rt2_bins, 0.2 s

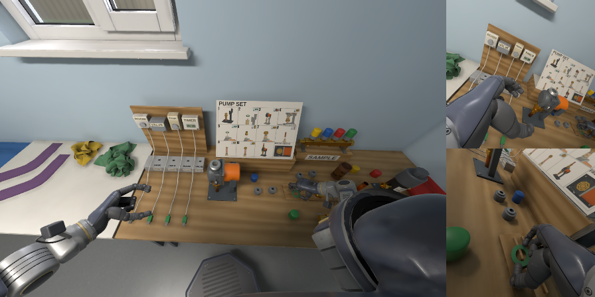R 346 -488 13, 4 16 -99, 84 53 12, 23, tips 16 21 106, 17 73 107, 6 44 67, -9 41 59, -21 40 54. L 346 168 328, 8 -88 -48, -100 -9 0, 66, tips 15 -6 124, 24 -87 125, 6 -87 125, -10 -40 66, -21 -39 59. Base. Head -14 49. Camera 108 -20 789, 64 -16 -75, -25 -97 0

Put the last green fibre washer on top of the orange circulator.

0 128 128 135 128 128 128 203 128 128 128 128 128 128 128 128 128 128 128 128 128 128 128 128 128 128 128 128 128 79 128 128 128 128 128 128 128 128 128 128 128 128 128 128 128 128 128 128 128 128
